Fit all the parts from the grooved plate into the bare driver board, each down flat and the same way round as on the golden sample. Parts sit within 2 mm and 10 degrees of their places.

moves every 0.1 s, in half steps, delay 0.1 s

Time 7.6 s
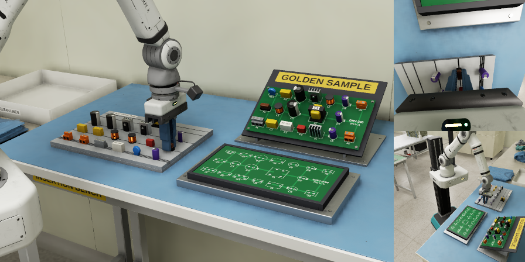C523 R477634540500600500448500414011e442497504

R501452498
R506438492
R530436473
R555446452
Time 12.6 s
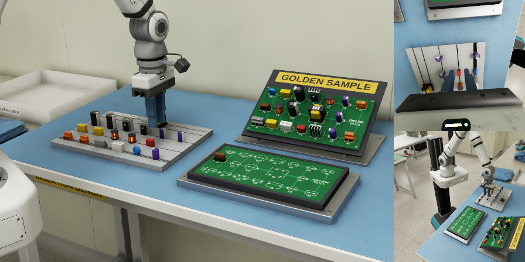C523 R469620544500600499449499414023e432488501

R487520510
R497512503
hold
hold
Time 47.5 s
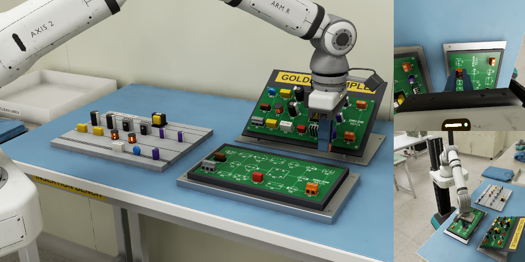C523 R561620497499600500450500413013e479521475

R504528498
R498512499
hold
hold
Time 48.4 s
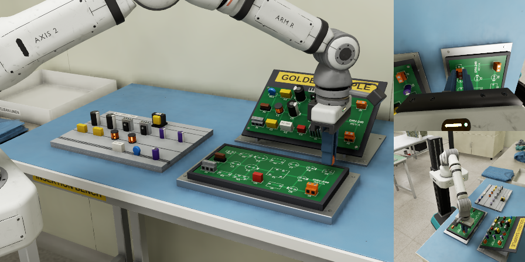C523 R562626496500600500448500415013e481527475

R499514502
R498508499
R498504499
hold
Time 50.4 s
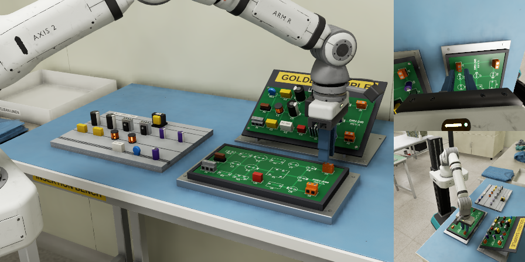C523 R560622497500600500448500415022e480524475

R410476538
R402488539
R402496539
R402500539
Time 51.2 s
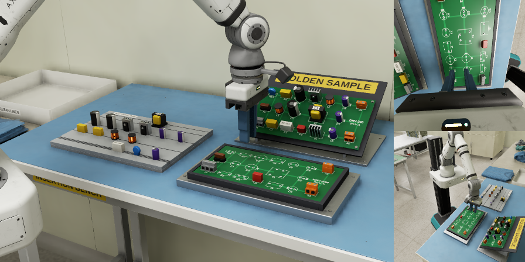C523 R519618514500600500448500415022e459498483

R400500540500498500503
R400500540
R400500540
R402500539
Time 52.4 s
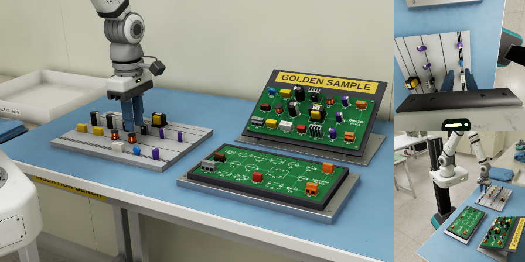C523 R455619539501600500448500414025e426483496

R452522521
R474524510
R489518504
R497508500
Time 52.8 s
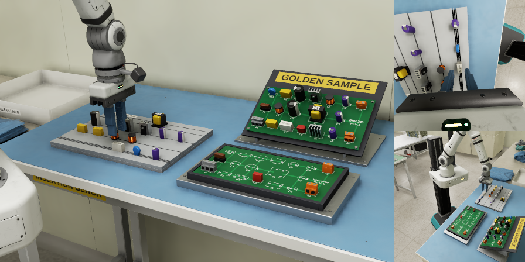C523 R446624542500600500448500414025e422485502

hold
hold
hold
R500512500
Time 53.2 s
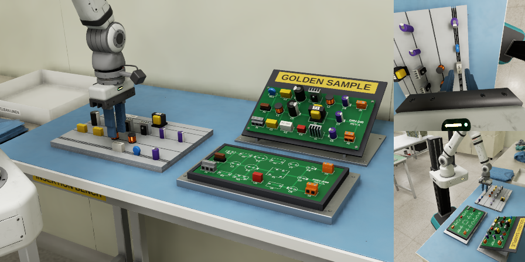C523 R446624542500600500448500414025e422485502

R500524500
R500534500
R500536500
R500530500
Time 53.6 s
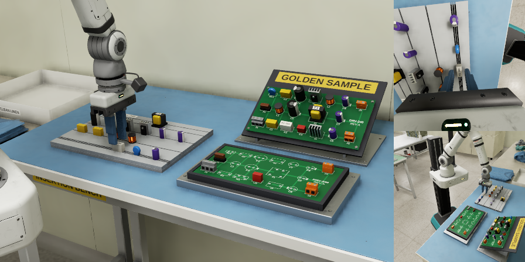C523 R446630542500600500448500414025e424488505

R500520500
R500510500
hold
hold
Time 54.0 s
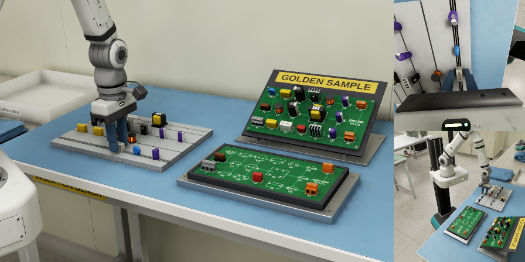C523 R446634542500600500448500414025e426491508

R498498499500500500475
hold
hold
R500500500
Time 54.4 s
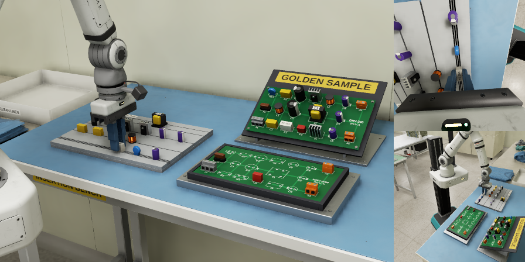C523 R446633542500600500448500414013e426491508

hold
hold
R500486500
R500470500
R503450497
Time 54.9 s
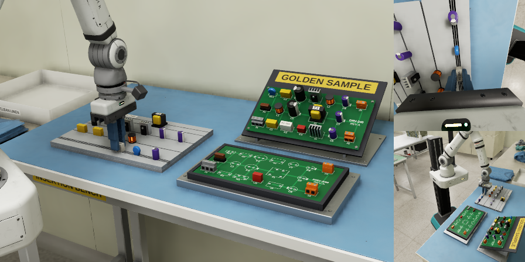C523 R446633542500600500448500414012e426490508

R511436493
R536436475
R564446456
R582466443
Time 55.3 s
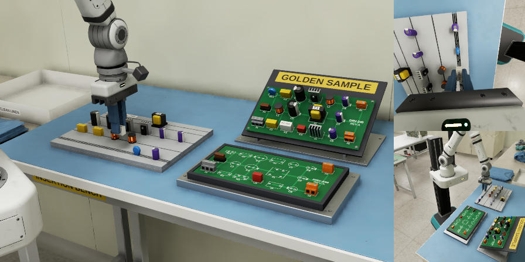C523 R449621540500600500448500414012e423483499

R590482439
R592492438
R593496436
R593496436
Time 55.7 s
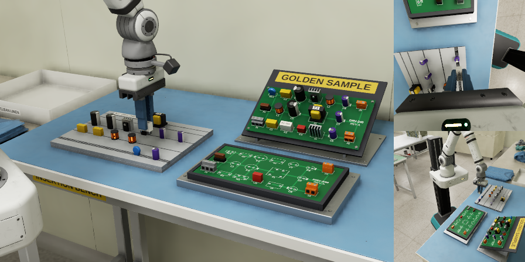C523 R468615528500600501448500414012e430481489

R593496436
R593496436
R593498436
R592498438
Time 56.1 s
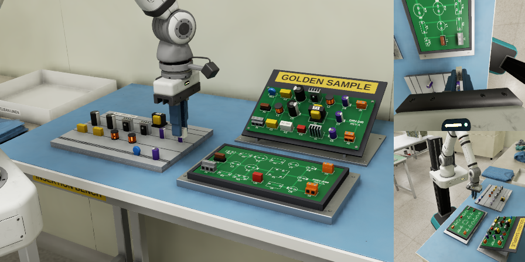C523 R488614514500600500448500414012e439483482

R592500438
R590508439500502500500
R584520444
R560536458
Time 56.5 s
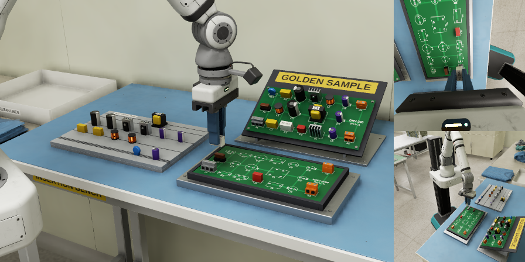C523 R507615501499600500448500415012e450488476

R536548475
R516542490
R504530498
R500514500
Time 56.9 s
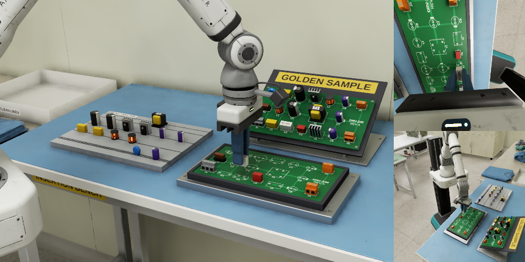C523 R517623495499600500447500415012e459495474

hold
hold
R497500500
hold
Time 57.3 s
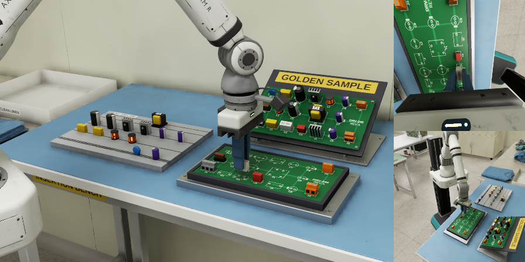C523 R517625495500600500448500415012e460496475

R498506499
R498512499
R500516500
R500514500
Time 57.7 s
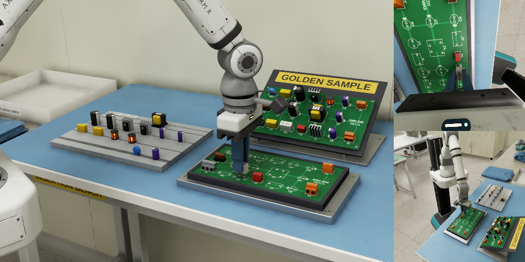C523 R516627494500600500448500415012e460497475

R500508500
R498502499
R498500499
R501502498
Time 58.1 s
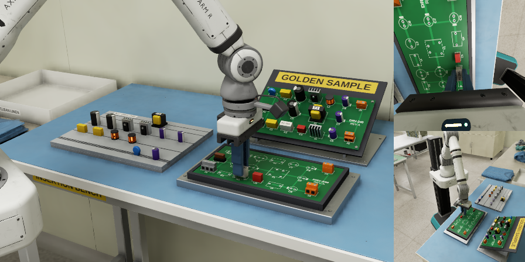C523 R516629494500600500448500415012e461498475

R501506498
R500508500
hold
hold
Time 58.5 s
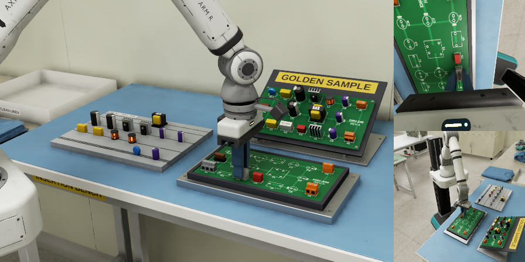C523 R517630494500600500447500415012e462498475

hold
hold
R500502500500500500510
R500502500500500500509
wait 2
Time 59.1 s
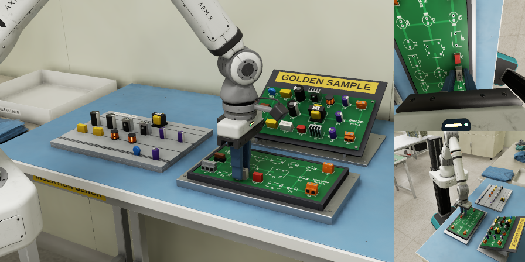C523 R516630494500600500448500415021e462498475

R500492500
R500480500
R493464505
R486450511
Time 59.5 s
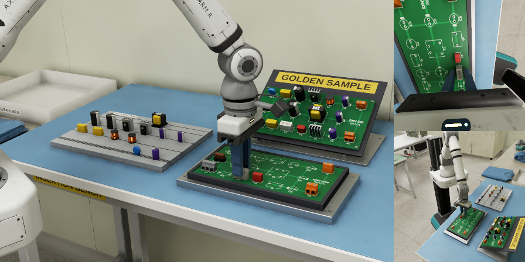C523 R516627494500600500447500415021e461498475

R467448528
R444460547
R426478563
R419490568
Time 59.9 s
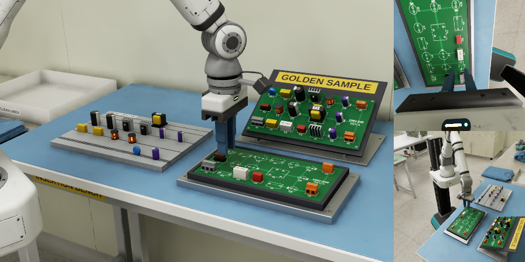C523 R507618502500600500447500415021e453490477

R418498570
R418500570
R418500570
R418500570
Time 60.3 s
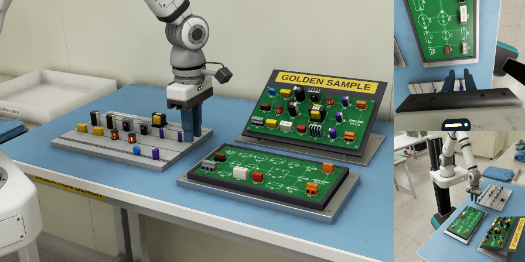C523 R490617517500600500448500415021e443486484

R418500570
R417502571
R417502571
R418502570
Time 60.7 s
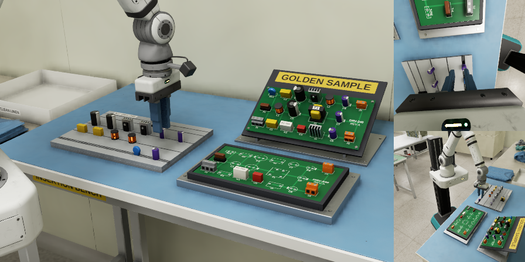C523 R472618532500600500448500415021e434484492

R418500570500498500503
R418500570
R418500570
R418502570
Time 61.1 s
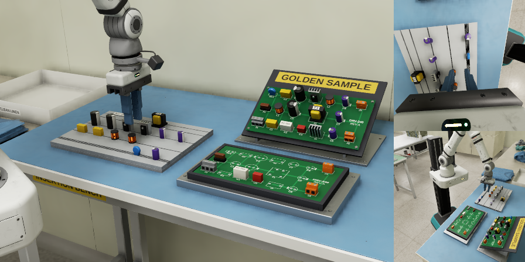C523 R454618547501600500448500414024e425484500

R419502568
R421506570
R430512561
R441520550
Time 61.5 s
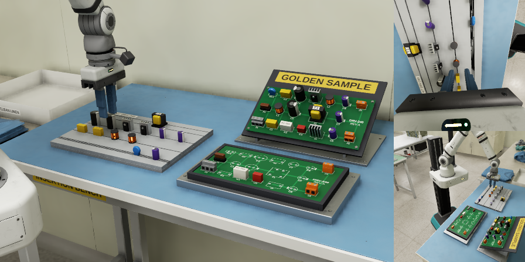C523 R437619562500600500448500414024e416487508

R460522534
R478524518
R491516508
R499508502
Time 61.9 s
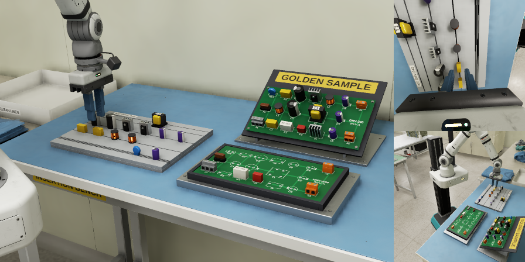C523 R429624568500600500448500414024e412490514

hold
hold
hold
R500512500500502500500
R500524500
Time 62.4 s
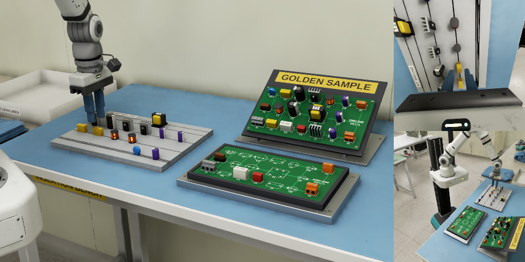C523 R429624568500600500448500414024e413491515

R502534501
R500538500
R500530500
R500520500
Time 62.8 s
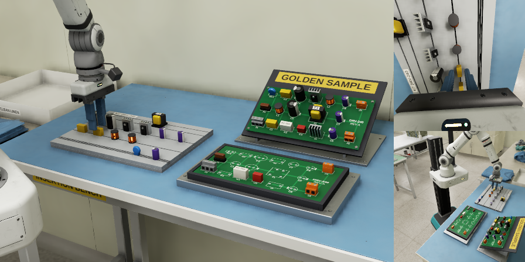C523 R429631568500600500447500415024e414495519

R500510500
hold
hold
R500498500500500500476
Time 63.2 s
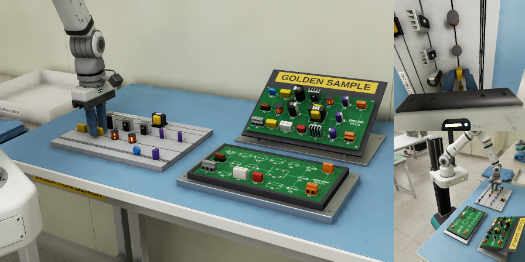C523 R429634568500600500448500415024e414497521

hold
R500500500
hold
hold
hold
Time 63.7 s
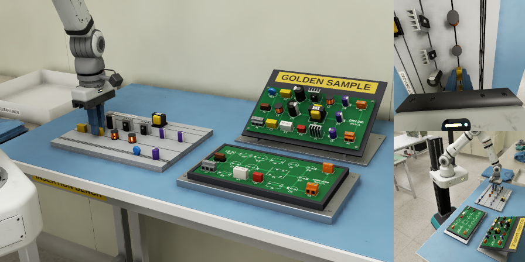C523 R429634568500600500448500415011e414497521

hold
hold
R500488500
R500472500
R501450498
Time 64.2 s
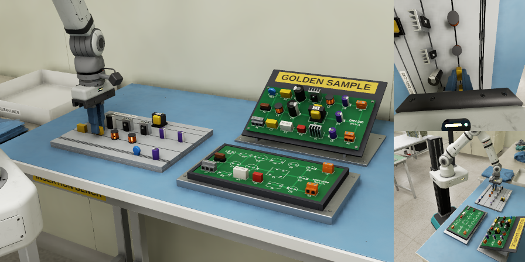C523 R429632568500600500448500415011e414496520

R506436492
R530436473
R555446452
R572464437
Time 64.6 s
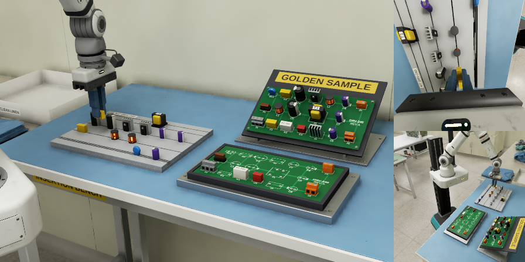C523 R434620565500600500448500415011e413489512

R578480432
R581492429
R582496427
R582496427
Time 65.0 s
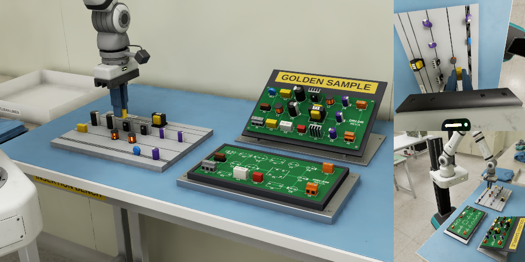C523 R450616550500600500447500415011e420484502

R581496429
R581496429
R582496427
R582496427
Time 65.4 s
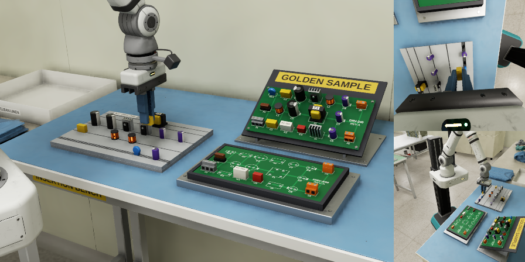C523 R468615534500600500448500415011e429483493

R581496429
R581496429500500500500
R581496429
R582496427
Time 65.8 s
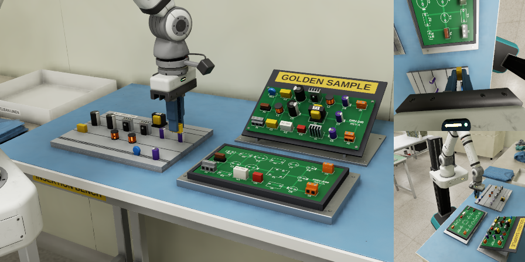C523 R485614519499600501447500415011e437483485

R581500429
R578510432
R573524438
R552540455
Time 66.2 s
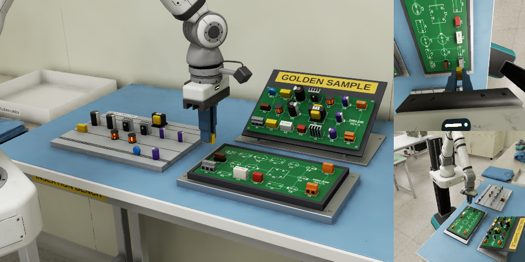C523 R503615504499600500447500415011e446486478

R529548474
R510542490
R503528497
R500514500
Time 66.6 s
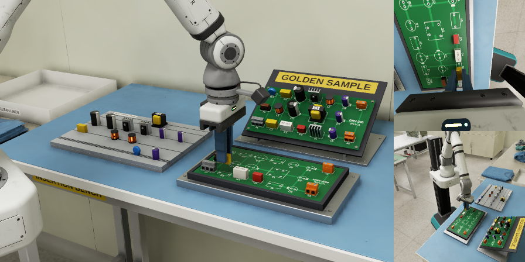C523 R508624499500600500448500415011e455492477

hold
hold
hold
R500506500
R500512500
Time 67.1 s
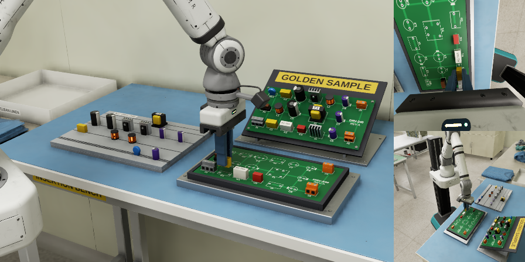C523 R508625499500600500448500415011e456493478

R500516500
R499514502
R497508500
hold
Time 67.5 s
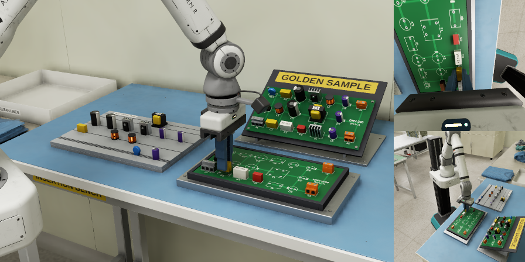C523 R508628499500600500448500415011e457495478

R500500497
R501502498
R500506500
R500508500
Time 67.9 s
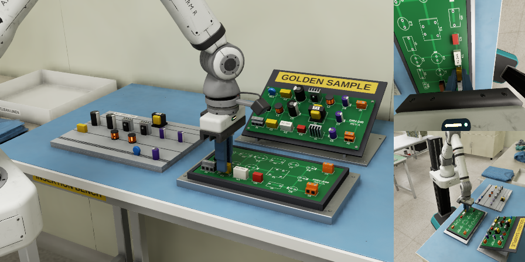C523 R508629499500600500448500415011e457495478

hold
R500502500
hold
hold
R500500500500500500510
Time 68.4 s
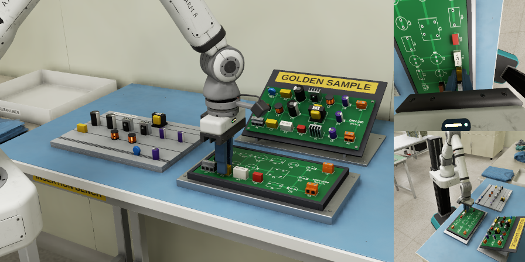C523 R508630499500600500447500415011e458496479

R500500500500500500509
hold
hold
R500492500
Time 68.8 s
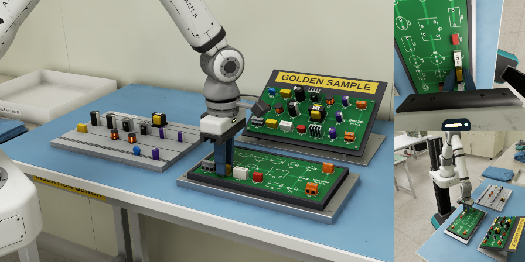C523 R508630499500600500448500415020e458496479

R500480500
R493464505
R484448513
R463448529
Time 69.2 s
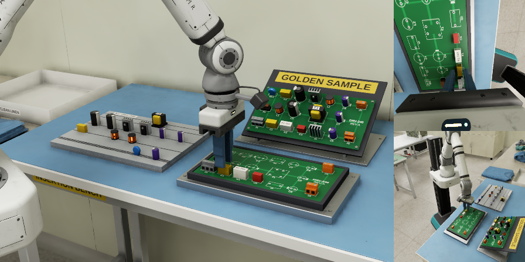C523 R507624500500600500447500415020e456493478

R439462551
R422480565
R417492571
R415498573
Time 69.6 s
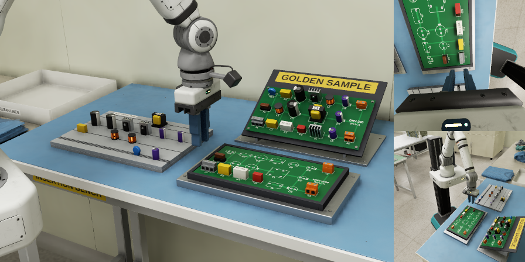C523 R494617511500600500448500415020e445486481

R415500573
R414500572
R415502570
R415502570
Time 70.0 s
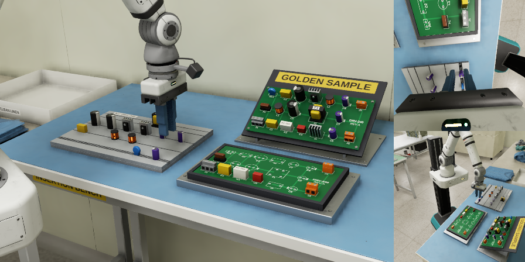C523 R475617527500600500447500415020e436484489

R415500573
R415500573500498500503
R414502572
R415502570
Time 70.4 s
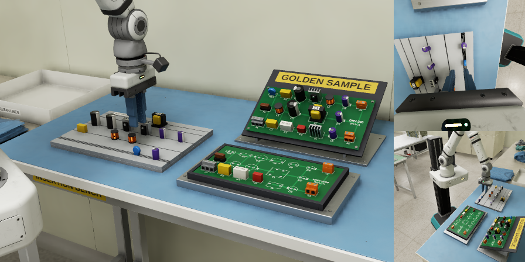C523 R457618542501600499448500414020e426484497

R417500571
R415500573
R415502573
R417504571
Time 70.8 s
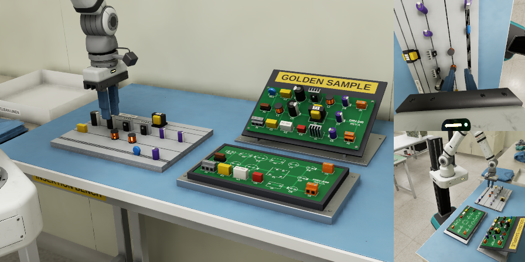C523 R439618557501600500448500414023e417485505

R418506570
R426512563
R437518552
R455524536
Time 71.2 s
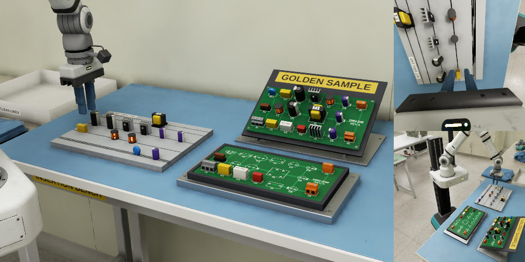C523 R422620571500600500448500414023e409489513

R476524520
R491518508
hold
hold
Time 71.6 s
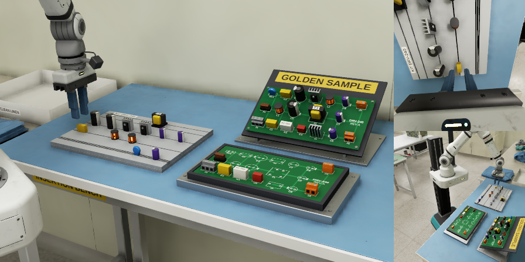C523 R417624575500600500448500414023e406493519

hold
hold
R502512501500502500500
R502524501
R502534501
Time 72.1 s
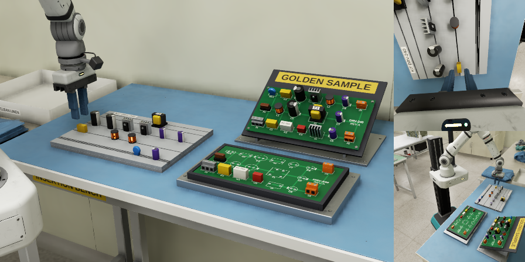C523 R417625575500600500448500415023e406493519

R500538500
R500532500
R500520500
R500508500
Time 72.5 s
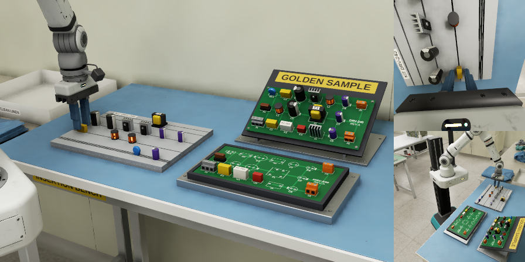C523 R418633575500600500447500415023e407498523

hold
hold
R500500500500500500477
hold
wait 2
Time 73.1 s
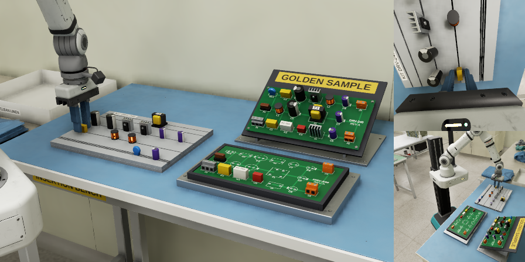C523 R418634575500600500447500415022e407498524

hold
hold
hold
hold
R500486500
